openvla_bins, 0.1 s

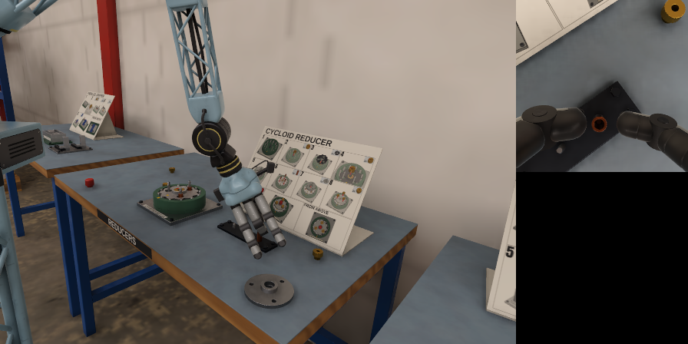R 11 145 844, 43 84 33, 15 29 -94, 25, tips 0 -25 157, 30 122 159, 0 23 160, -30 124 157. Camera 432, 5 -96 -29

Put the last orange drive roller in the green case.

128 130 129 128 128 128 27 128 128 128 128 128 128 128 128 128 128 128 128
